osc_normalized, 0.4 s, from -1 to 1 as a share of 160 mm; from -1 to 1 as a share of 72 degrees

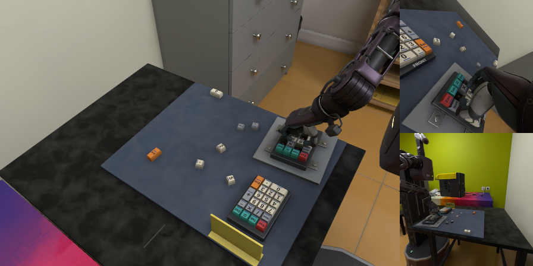R 270 -192 68, -12 0 -99, 99 3 -12, 16, tips 14 20 90, 14 59 91, 6 37 62, -8 34 55, -18 34 49. Base. Camera 152 353 665, 43 -54 -72, -82 -56 -6

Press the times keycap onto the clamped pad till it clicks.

[-0.024, -0.002, -0.017, -0.003, 0.007, 0.000, 0.61, 0.000, 0.000, 0.000, 0.000, 0.000, 0.000, 0.000, 0.000, 0.000, 0.000, 0.000, 0.000, -0.001, -0.006, 0.003, 0.000, 0.000, 0.000]
